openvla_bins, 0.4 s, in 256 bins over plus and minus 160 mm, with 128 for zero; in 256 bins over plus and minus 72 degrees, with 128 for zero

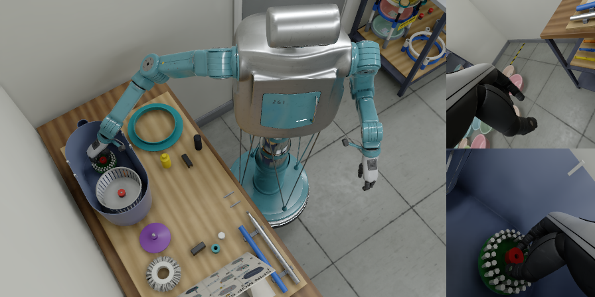R -507 47 1905, 6 44 90, -91 38 -12, 15, tips 15 25 125, 15 67 125, 7 44 74. L 526 125 1713, 2 46 89, -17 -88 45, 22, tips 15 -21 124, 15 -72 125, 6 -43 74. Base. Camera 1775, -2 -46 -89

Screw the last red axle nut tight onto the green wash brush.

128 128 128 129 139 148 0 128 127 128 128 127 128 128 128 125 128 128 128 128 128 128 58 128 128 128 128 128 128 128 128 128 128 128 128
